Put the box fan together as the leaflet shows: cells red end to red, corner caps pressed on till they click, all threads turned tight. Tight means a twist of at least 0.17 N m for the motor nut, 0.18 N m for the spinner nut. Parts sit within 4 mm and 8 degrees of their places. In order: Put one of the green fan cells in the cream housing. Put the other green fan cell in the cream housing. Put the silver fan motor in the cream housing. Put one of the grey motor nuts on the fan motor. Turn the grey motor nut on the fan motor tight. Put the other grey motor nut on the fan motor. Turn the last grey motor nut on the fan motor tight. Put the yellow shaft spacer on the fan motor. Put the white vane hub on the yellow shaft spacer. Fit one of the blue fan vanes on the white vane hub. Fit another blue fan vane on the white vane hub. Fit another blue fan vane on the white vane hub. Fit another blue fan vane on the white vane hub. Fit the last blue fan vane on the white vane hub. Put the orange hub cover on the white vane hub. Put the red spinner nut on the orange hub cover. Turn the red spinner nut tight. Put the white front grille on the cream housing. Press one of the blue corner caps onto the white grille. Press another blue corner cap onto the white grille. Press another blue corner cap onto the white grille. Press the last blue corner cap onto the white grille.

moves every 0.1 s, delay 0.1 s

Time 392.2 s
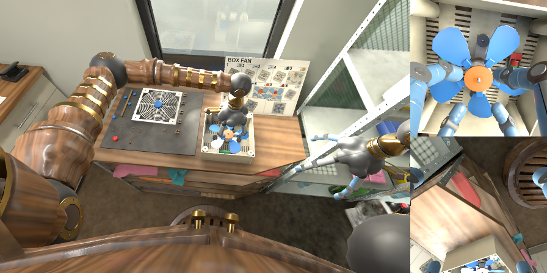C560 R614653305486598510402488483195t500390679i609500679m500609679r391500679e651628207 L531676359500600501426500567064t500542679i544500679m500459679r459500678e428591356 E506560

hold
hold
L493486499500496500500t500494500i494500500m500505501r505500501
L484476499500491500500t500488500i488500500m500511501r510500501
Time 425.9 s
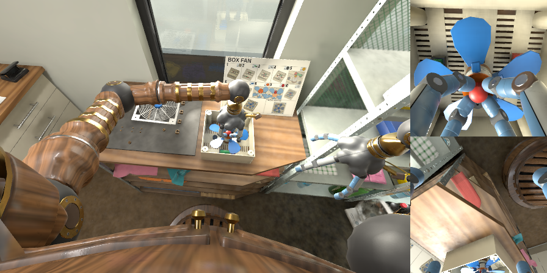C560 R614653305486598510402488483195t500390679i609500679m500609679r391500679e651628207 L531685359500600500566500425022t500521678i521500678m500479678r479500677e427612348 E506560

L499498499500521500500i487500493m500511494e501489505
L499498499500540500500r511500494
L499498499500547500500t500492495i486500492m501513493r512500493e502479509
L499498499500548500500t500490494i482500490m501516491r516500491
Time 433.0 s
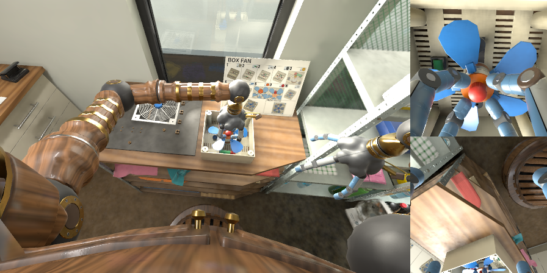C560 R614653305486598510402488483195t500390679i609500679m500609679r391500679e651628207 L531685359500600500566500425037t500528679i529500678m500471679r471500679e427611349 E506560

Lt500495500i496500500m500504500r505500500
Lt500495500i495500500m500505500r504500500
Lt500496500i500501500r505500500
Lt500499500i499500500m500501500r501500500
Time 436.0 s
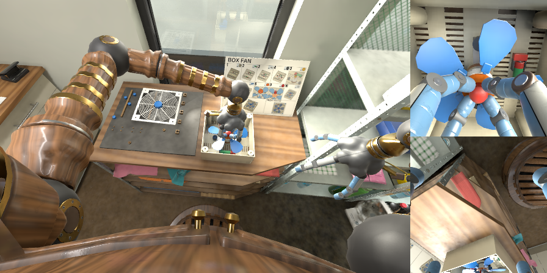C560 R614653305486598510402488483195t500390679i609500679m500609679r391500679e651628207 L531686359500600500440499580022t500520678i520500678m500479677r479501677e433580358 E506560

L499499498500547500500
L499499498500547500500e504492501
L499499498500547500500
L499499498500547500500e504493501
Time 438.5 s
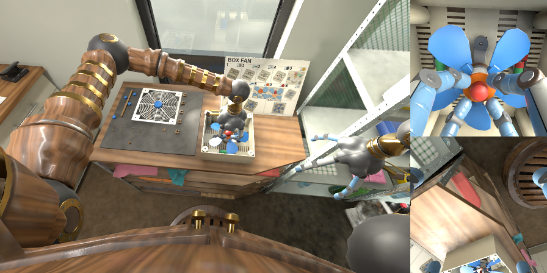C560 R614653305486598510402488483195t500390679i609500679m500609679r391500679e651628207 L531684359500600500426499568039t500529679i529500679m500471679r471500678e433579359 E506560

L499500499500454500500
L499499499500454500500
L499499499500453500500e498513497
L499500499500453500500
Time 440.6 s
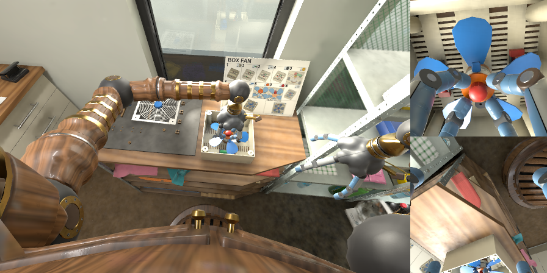C560 R614653305486598510402488483195t500390679i609500679m500609679r391500679e651628207 L531685359500600500558500418037t500528679i529500679m500471679r471500679e427608350 E506560

Lt500494499i494500499m500506499r502500499
Lt500494499i494500499m500506499
Lt500499500i495500500m500501500r499500500
Lt500496497i494500496m500507496r507500497
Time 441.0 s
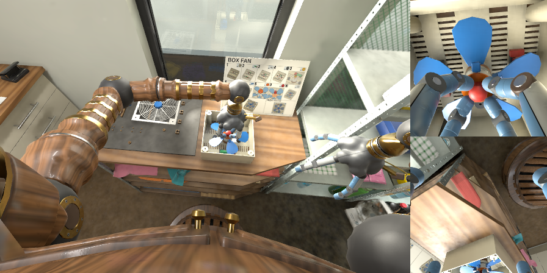C560 R614653305486598510402488483195t500390679i609500679m500609679r391500679e651628207 L531685359500600500557500418025t500521679i523500679m500477680r475500679e427608350 E506560

Lt500488493i483500490m500519489r518500491
Lt500485491i479500487m500523487r521500489
Li480500489m500521488r517500491
hold
Lt500486493
L499498499500504500500
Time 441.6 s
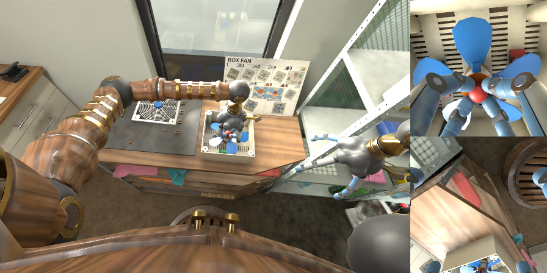C560 R614653305486598510402488483195t500390679i609500679m500609679r391500679e651628207 L531685359500600500558500418022t500520678i521500678m500478678r479500677e427608350 E506560

L499498499500521500500e501488505
L499498499500540499500
L499498499500547500500t500484491i478500487m501524486r519500489e502480508
L499498499500548500500t500482489i474501484m501528483r523499486
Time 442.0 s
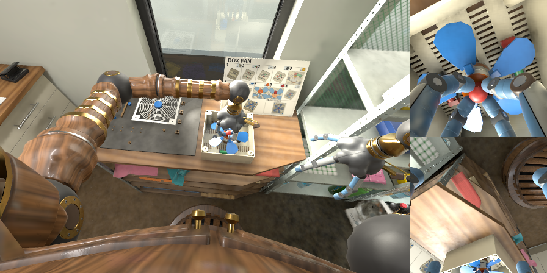C560 R614653305486598510402488483195t500390679i609500679m500609679r391500679e651628207 L531685359500600500519500402022t500520678i521500678m500478678r479500677e427604351 E506560

L499499499500547500500t500481488i473501483m501529482r525499485e503482507
L499500499500547500500
L499500499500547500500i473500483e504484505
L499501499500547500500
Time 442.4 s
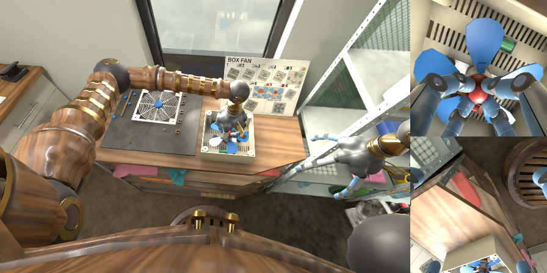C560 R614653305486599510402488483195t500390679i609500679m500609679r391500679e651628207 L531685359500600501448500415021t500519678i520500678m500478678r479500677e429596355 E506560

L500501499499547500500e504487504
L500502499499547500500
L500502499500547500500e506487504
L500502499500547500500
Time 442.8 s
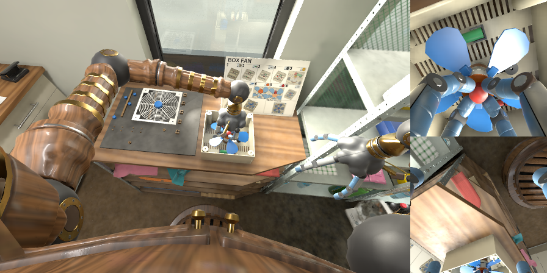C560 R615653305486598510402488483195t500390679i609500679m500609679r391500679e651628207 L531685359500600500404500471021t500520678i520499678m499479678r479501677e430590357 E506560

L500502499500547500500m504529482r525497485e506488503
L499502499500547500500i475503484m506528483r526494485
L500502499500546500500e505491502
L500502499500533500500i475505484m507528483
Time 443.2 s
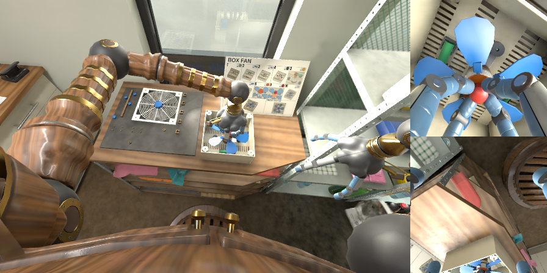C560 R615653305486598510402488483195t500390679i609500679m500609679r391500679e651628208 L531686359500600501409500542021t500520678i519497677m497479678r479503677e432583358 E506560

L500502499500514500500m508528483r526493484
hold
Li475507484m510528483r525491484
hold
L500502499499501500500i475508484r525490484
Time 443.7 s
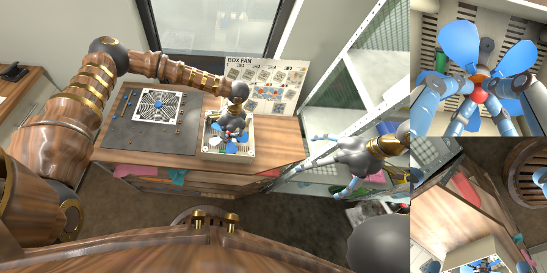C560 R615653305486598510402488483195t500390679i609500679m500609679r391500679e651628207 L531686359500600501420499560021t500520678i520497677m496479678r479504677e432581359 E506560

hold
Lt499481489i475509484m511528483
hold
Lr525489484
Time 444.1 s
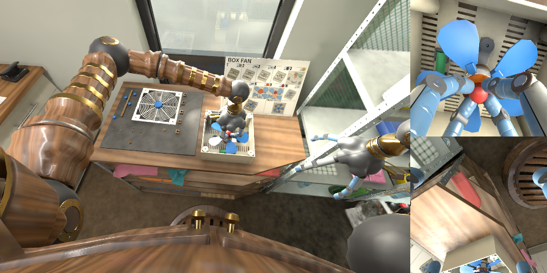C560 R615653305486598510402488483195t500390679i609500679m500609679r391500679e651628208 L531686359500600500420500560021t500520678i520498677m498479678r479503677e433581359 E506560

hold
L500502498500502500500i474509483m510528482
L499502498500512500500
L499502498500522499500e503495501
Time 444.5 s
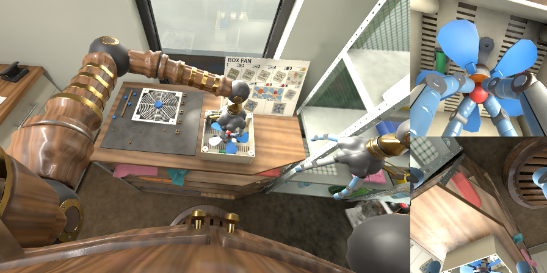C560 R615653305486598510402488483195t500390679i609500679m500609679r391500679e651628207 L531686359500600500421499561021t500520678i520499678m499479678r480502676e433581359 E506560

L500502498500518499500
hold
hold
Lt499481488i473509483m511528482r525489484
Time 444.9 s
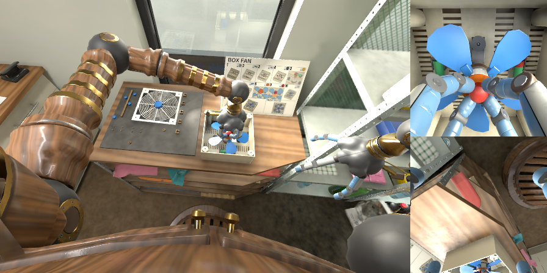C560 R615653305486598510402488483195t500390679i609500679m500609679r391500679e651628207 L531686359500600501436500577021t500520678i520499678m499479678r480502677e433579359 E506560

L499502498500502500500
hold
hold
L499502498499513500500t499481489i473510483r524488485
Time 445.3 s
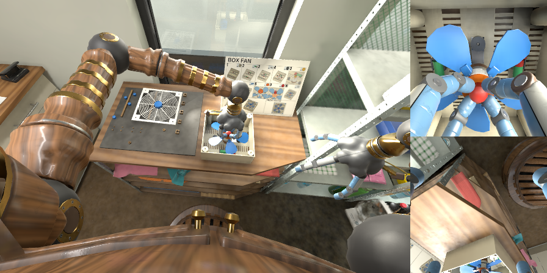C560 R614653305486598510402488483195t500390679i609500679m500609679r391500679e651628207 L531686359500600501437499577021t500520678i520499678m499479678r480502677e433579359 E506560

L499502498499524500500
L500502498500518500500
hold
hold
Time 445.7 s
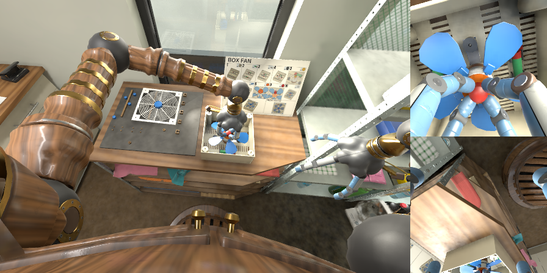C560 R614653305486598510402488483195t500390679i609500679m500609679r391500679e651628207 L531686359500600500455500590021t500520678i520499678m499479678r480501677e434578359 E506560

L499502498500502500500
Lt499481488i473511482m512528482r524487484
Lt499481488
Lt499481489r524487485
Lt499481489m513527482
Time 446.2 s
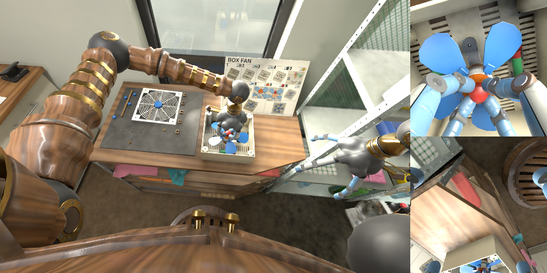C560 R614653305486598510402488483195t500390679i609500679m500609679r391500679e651628207 L531686359500600500456499590021t500520678i520500678m499479678r480501677e434578359 E506560

Lt499481489
Lt499481489
Lt499485492i479504487m505522487r519495489
Lt500495497i492503496m504508496r507496497
Lt500501500i501500500m500499500r499500500
Lt500501500m501499500
Lt500501500i502501500m501498500r499499500
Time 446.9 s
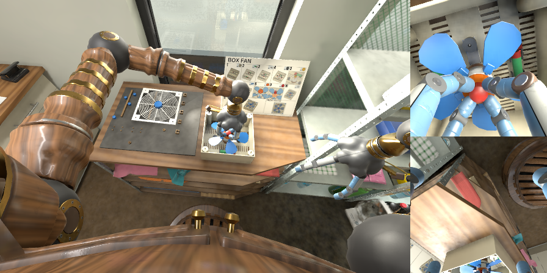C560 R614653305486598510402488483195t500390679i609500679m500609679r391500679e651628207 L531685359500600501456499590023t500521678i521499678m498479678r478502677e434578359 E506560

Lt500502500i502501500m501498500r498499500
Lt500507500i506501500m502494500r494498500
Lt500510501i509501501m502491501r491498501
Lt500510501i510501501m502490501r494499501
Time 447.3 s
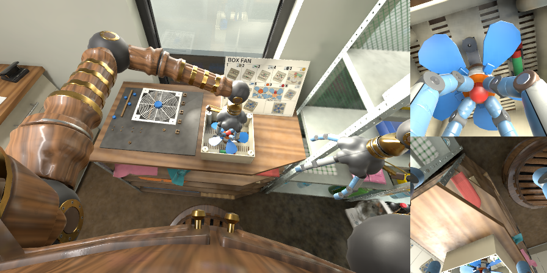C560 R614653305486598510402488483195t500390679i609500679m500609679r391500679e651628207 L531686359500600500457499590027t500523677i523500677m498477677r475501677e434578359 E506560

Lt500509502i509501502m502491502r496499502
Lt500501501i507500502m501493502r497500502
Lt500498500i501500501m500500501r496500502
Li498500500m499503500
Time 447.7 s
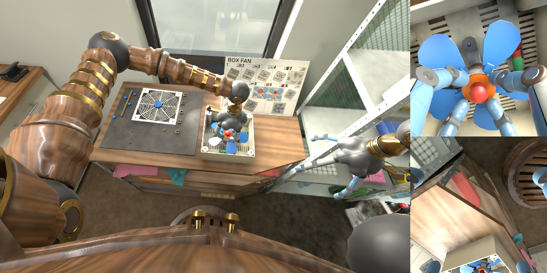C560 R614653305486598510402488483195t500390679i609500679m500609679r391500679e651628207 L531686359500600500458500591048t500534679i534501679m501466679r471500677e433578359 E506560

Li497500500r495499503
L499500499
L499496499r494499503
L499490499
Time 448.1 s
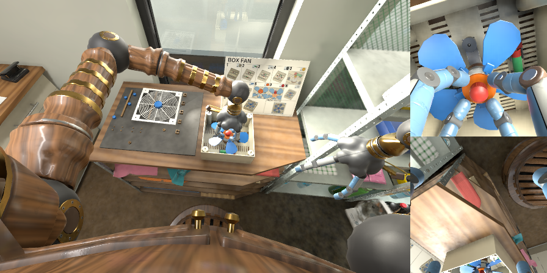C560 R614653305486598510402488483195t500390679i609500679m500609679r391500679e651628207 L531685359500600501458500591043t500531679i532500679m500469679r470500678e433578359 E506560

L499482499r501500499e498489501
L499477498r503501499e498486501
L499477498e497488501
L498482499e499490501
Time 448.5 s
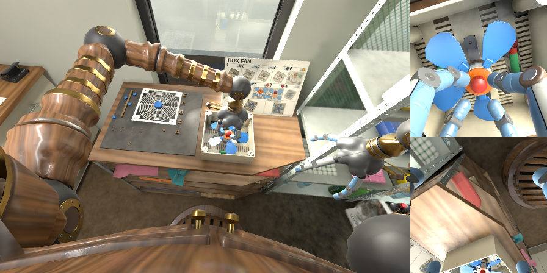C560 R614654305486598510402488483195t500390679i609500679m500609679r391500679e650628207 L531679359500600501457499590043t500531679i531500679m500469679r467500680e432574359 E506560

L499490500e501493501
Re503497502
hold
hold
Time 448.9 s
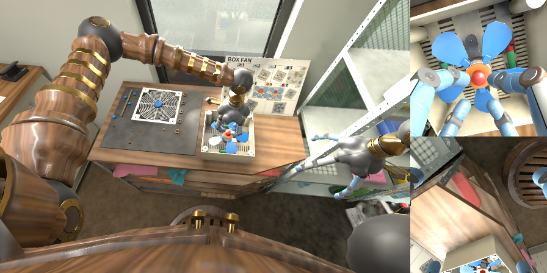C560 R614653305486599510402488483195t500390679i609500679m500609679r391500679e651627207 L531673359500600500457499590043t500531679i531500679m500469679r469500679e432570360 E506560

hold
hold
L494486502500498500500t500506500i506500499m500494500r494500499
L486476506500494500500t500507500i507500499m500492500r493500499
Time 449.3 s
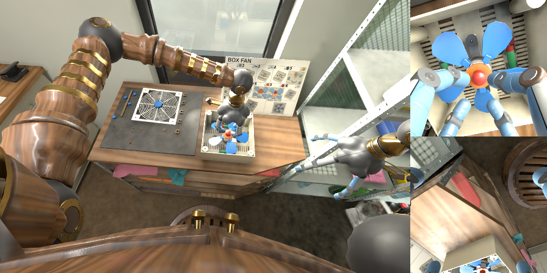C560 R614653305486599510402488483195t500390679i609500679m500609679r391500679e651627207 L531673359500600500457500590043t500531679i531500679m500469679r468500679e432570360 E506560

L471485515500485500500t500506500i506500500r494500500
L456499524500477500500e464498494
L448506529500474500500e458502491
L446508531500472501500e458504489
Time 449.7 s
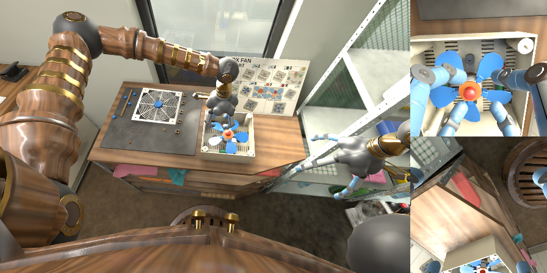C560 R614653305486598510402488483195t500390679i609500679m500609679r391500679e651627207 L516668367499600501434499576058t500538679i538500679m500461679r462500679e420566358 E506560

Re500500502 L445509530500471501500e462503488
L446509530501472501500e463503487
L446508531501472502500e467503487
L446507531501472502500e471504487
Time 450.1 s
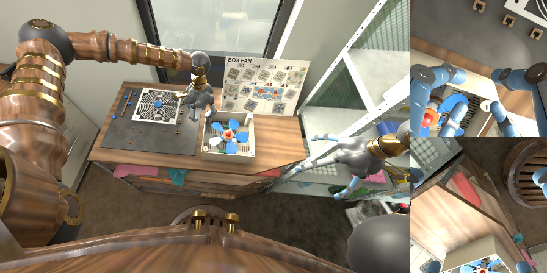C560 R615653305486598510402488483195t500390679i609500679m500609679r391500679e651627207 L492672381498600500408498540058t500539679i538500679m500461679r462500679e401568352 E506560

L446508531501472501500e471503486
L445508530502472501500
L445508530502472501500
L446508530502472501500e481507488
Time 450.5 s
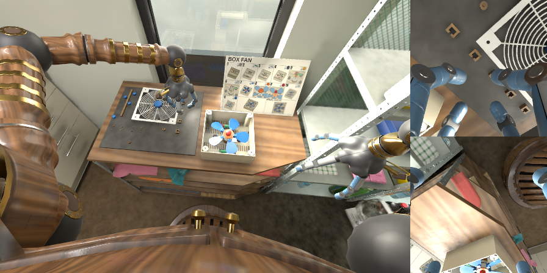C560 R615652305486598510402488483195t500390679i609500679m500609679r391500679e652627207 L468675395496600500400496497058t500539679i538500679m500461679r462500679e388568345 E506560

L446508530502471501500e485505490
L447508530502472501500e487506491
L450508528502474501500e491509493
L456507525502477501500e494507495
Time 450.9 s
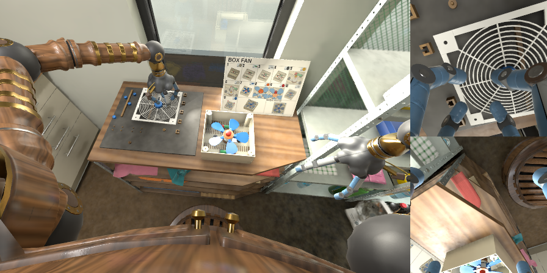C560 R615653305486598510402488483195t500390679i609500679m500609679r391500679e652627207 L444680409495600500411496454058t500539679i538500679m500461679r462500679e380572340 E506560

L469510517502484501500
L483513508501491501500
L493507503
hold
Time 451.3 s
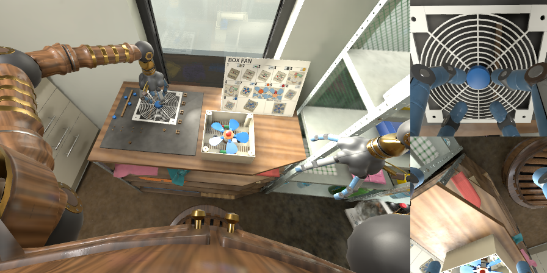C560 R615653305486599510402488483195t500390679i609500679m500609679r391500679e652628207 L432685415494600500423496436058t500539679i538500679m500461679r462500679e378576337 E506560

hold
hold
hold
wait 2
L501499500
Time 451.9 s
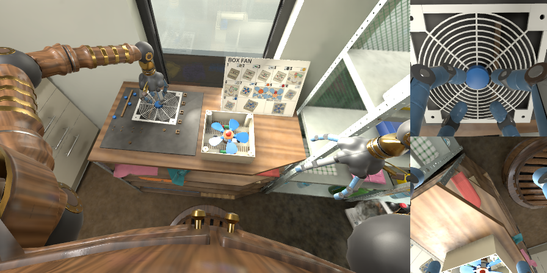C560 R615653305486599510402488483195t500390679i609500679m500609679r391500679e651628207 L432685416494600500423496436058t500539679i538500679m500461679r462500679e378576337 E506560

hold
hold
hold
L498512498500499500500
L498524497
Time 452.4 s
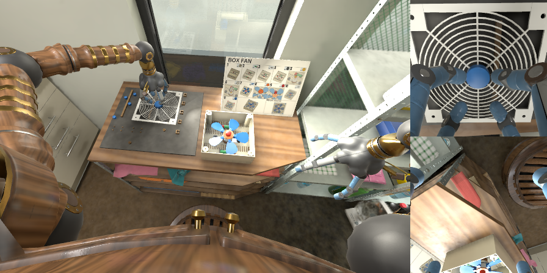C560 R615653305486599510402488483195t500390679i609500679m500609679r391500679e651628207 L432685416494600500423496436058t500539679i538500679m500461679r462500679e378576338 E506560

L499525498e507514503
L499518499501500500500
L500511499
L500507499
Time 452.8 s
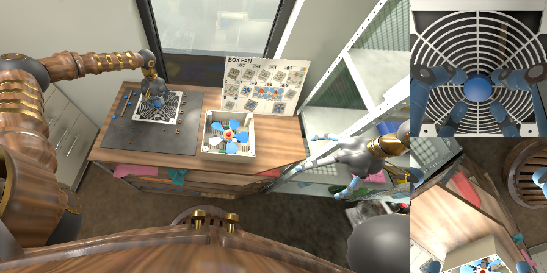C560 R615653305486599510402488483195t500390679i609500679m500609679r391500679e652627207 L432695415494600500424496435058t500539679i538500679m500461679r462500679e380581338 E506560

hold
hold
Li501499500r499500500
hold
Lt500498500i498499500m500502500r502500500
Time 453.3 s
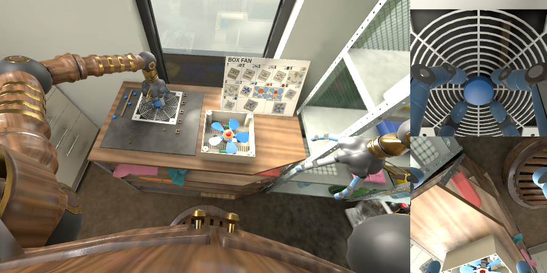C560 R615653305486599510402488483195t500390679i609500679m500609679r391500679e652627207 L432696416494600501424496435058t500539679i538500678m500461679r462500679e380583338 E506560

Lt500492500i492500500m500508500r508500500
Lt500489500i489500500m500511500r511500500
Lt500489500i489500500m500512500r511500500
Lt500494497i490500496m500510496r510500496
Lt500488492i481500489m500519489r519500489
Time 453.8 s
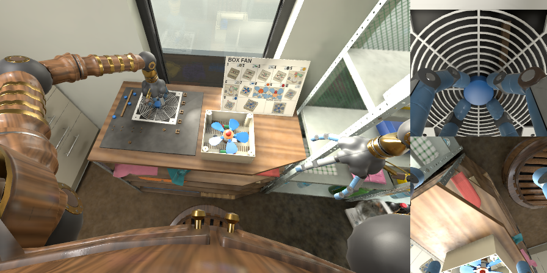C560 R615653305486598510402488483195t500390679i609500679m500609679r391500679e652627207 L432696416494600501424496435041t500530679i530500679m500470679r470500679e380582338 E506560

Lt500483489i474500484m500525484r526500484
hold
L499500498t500483491i474500485m500525486r526500485
hold
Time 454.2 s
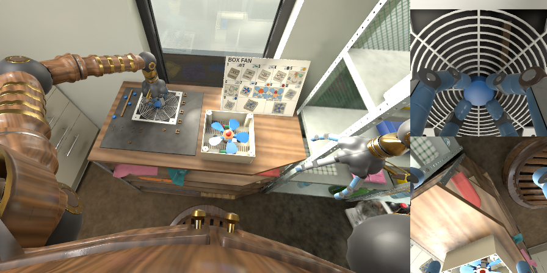C560 R615653305486599510402488483195t500390679i609500679m500609679r391500679e652627207 L432697415494600501424496435038t500529677i529500677m500472677r471500677e380583338 E506560

Lt500483491
hold
L499496499
L499492499
L500489499
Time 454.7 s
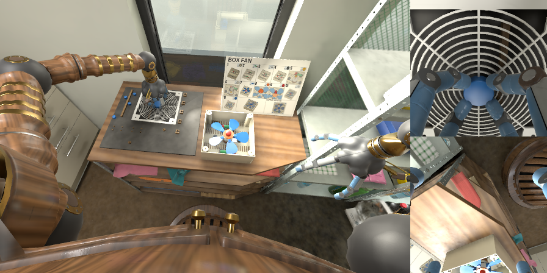C560 R615653305486599510402488483195t500390679i609500679m500609679r391500679e652627207 L432696415494600501424496435038t500529677i528500677m500472677r471500677e380582338 E506560

L500489499
L500490499500500499500
L499492500500500497500
L498495500499500496500
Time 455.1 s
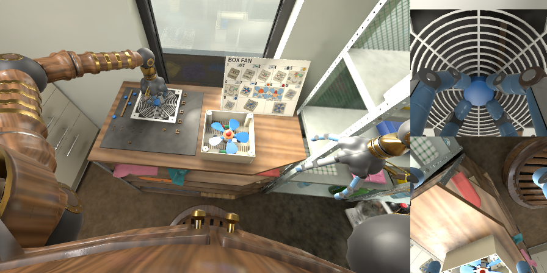C560 R615653305486599510402488483195t500390679i609500679m500609679r391500679e652627207 L432692415495600501424497436038t500529677i529500677m500472677r471500677e378580337 E506560

L497498499499500496500
L499499499500500497500
hold
L500499499
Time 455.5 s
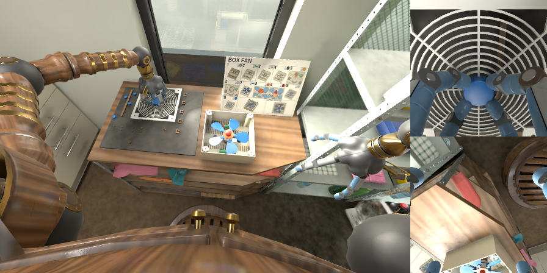C560 R615653305486599510402488483195t500390679i609500679m500609679r391500679e652627207 L432691415500600500424500435038t500529677i528500677m500472677r471500677e376581335 E506560

Li474501485r526501485
L500498499
L500494498
L501489496e499492500
L506487489e497490499
